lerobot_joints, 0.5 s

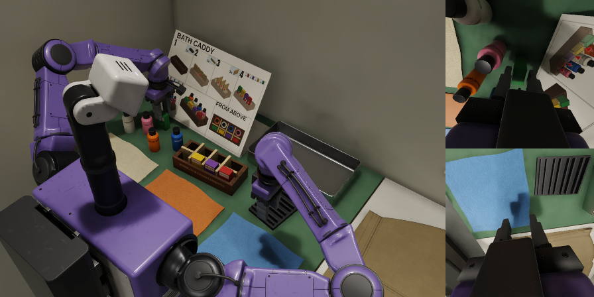R joints 111 66 93 131 -25 -125 21, 357 -206 162, 0 0 -100, 100 1 0, 39. L joints 143 38 15 92 114 73 -94, 534 360 66, 0 0 -100, 100 2 0, 33. Torso joints 611. Base. Camera -251 -552 1062, 55 45 -70, 63 -78 0
{"right_j1.pos": 110.6, "right_j2.pos": 65.5, "right_j3.pos": 92.9, "right_j4.pos": 131.1, "right_j5.pos": -25.1, "right_j6.pos": -125.4, "right_j7.pos": 21.3, "right_grip.pos": 41, "left_j1.pos": 142.7, "left_j2.pos": 37.6, "left_j3.pos": 15.2, "left_j4.pos": 91.5, "left_j5.pos": 114.3, "left_j6.pos": 72.6, "left_j7.pos": -94.3, "left_grip.pos": 35, "t1.pos": 610.8, "forward.pos": 0.0, "left.pos": 0.0, "turn_left.pos": 0.0}

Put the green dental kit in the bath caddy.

{"right_j1.pos": 110.7, "right_j2.pos": 65.5, "right_j3.pos": 92.9, "right_j4.pos": 131.0, "right_j5.pos": -25.0, "right_j6.pos": -125.5, "right_j7.pos": 21.4, "right_grip.pos": 41, "left_j1.pos": 143.8, "left_j2.pos": 37.0, "left_j3.pos": 14.7, "left_j4.pos": 91.4, "left_j5.pos": 115.1, "left_j6.pos": 73.5, "left_j7.pos": -95.2, "left_grip.pos": 19, "t1.pos": 610.2, "forward.pos": 0.0, "left.pos": 0.0, "turn_left.pos": 0.0}
